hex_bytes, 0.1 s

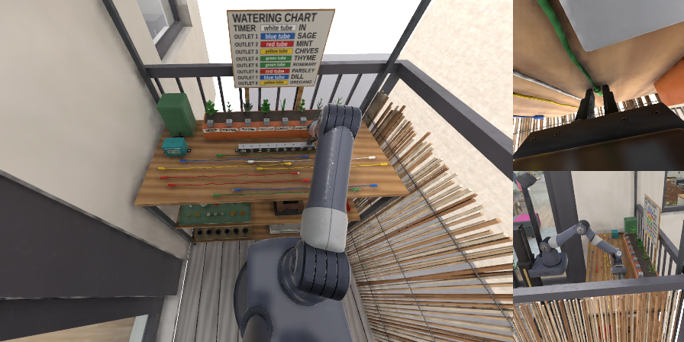R 432 682 630, 70 71 4, -5 0 100, 18. Base. Camera 697, 0 81 59, 100 0 0

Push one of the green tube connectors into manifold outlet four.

7FF7FA8027FF807804FFF800800800
